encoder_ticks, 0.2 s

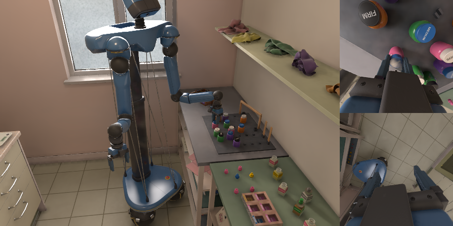R joints 45 1 116 0 -113 -45, 336 -470 992, 5 -5 -100, 0 -100 5, 94. L joints 25 2 103 0 -105 52, 409 370 927, 0 -1 -100, 98 -22 0, 35. Torso joints 800. Base. Camera 1309 -1026 1947, -61 61 -50, 71 70 -2
2560,2064,3366,2050,760,1537,94,2336,2067,3225,2053,851,2644,35,800,0,0,2048

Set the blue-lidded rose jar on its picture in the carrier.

2560,2064,3366,2050,760,1537,94,2336,2067,3224,2053,851,2644,0,800,0,0,2048
